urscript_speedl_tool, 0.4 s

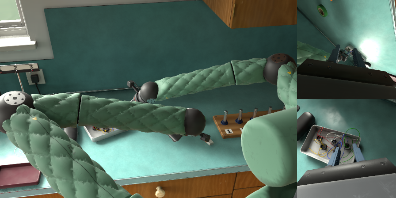R -122 831 1125, -58 74 35, 51 -1 86, 39. L 86 722 874, -18 68 71, -69 43 -59, 40. Camera 889, -1 56 83, 100 2 0

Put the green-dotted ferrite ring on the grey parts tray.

speedl(in_tool([0.050, -0.001, -0.143, 0.00, -0.02, 0.00]), a=5) # right
rq_move(147) # right
speedl(in_tool([0.000, 0.000, 0.000, 0.00, 0.00, 0.00]), a=5) # left
rq_move(163) # left
